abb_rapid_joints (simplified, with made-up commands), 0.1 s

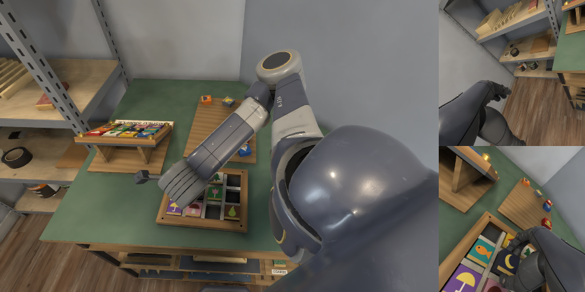R joints 42 88 -115 128 49 -100 142, 358 -211 53, -1 1 -100, 64 -77 -2, 38, tips 15 19 124, 24 71 126, 7 72 125, -10 43 56, -22 42 51. L joints 88 63 -55 126 69 -99 20, 373 341 204, 0 0 -100, -100 0 0, 96, tips 15 12 123, 21 -106 124, 4 -106 125, -13 -107 122, -28 -104 102. Torso joints 582. Base. Head -43 49. Camera 90 -52 590, 48 -45 -75, -68 -73 0
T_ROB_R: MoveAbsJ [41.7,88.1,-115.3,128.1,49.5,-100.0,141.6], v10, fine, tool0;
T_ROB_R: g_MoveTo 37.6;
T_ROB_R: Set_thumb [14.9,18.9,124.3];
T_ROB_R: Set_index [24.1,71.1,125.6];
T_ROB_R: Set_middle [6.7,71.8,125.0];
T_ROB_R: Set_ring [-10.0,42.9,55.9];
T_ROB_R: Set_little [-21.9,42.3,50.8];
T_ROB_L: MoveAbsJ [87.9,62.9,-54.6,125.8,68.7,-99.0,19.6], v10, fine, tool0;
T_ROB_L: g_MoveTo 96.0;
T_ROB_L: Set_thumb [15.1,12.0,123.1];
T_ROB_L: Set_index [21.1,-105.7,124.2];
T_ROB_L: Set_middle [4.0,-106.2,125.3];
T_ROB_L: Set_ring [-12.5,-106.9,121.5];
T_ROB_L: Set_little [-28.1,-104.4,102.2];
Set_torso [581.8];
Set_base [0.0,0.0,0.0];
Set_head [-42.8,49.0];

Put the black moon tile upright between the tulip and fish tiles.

T_ROB_R: MoveAbsJ [41.3,87.2,-116.3,127.4,48.7,-99.9,141.9], v40, fine, tool0;
T_ROB_R: g_MoveTo 22.5;
T_ROB_R: Set_thumb [16.0,31.0,122.5];
T_ROB_R: Set_index [23.5,65.0,124.5];
T_ROB_R: Set_middle [6.3,66.7,123.0];
T_ROB_R: Set_ring [-10.1,43.2,55.8];
T_ROB_R: Set_little [-21.4,41.9,51.1];
Set_base [0.1,0.1,0.0];
Set_head [-42.7,49.0];
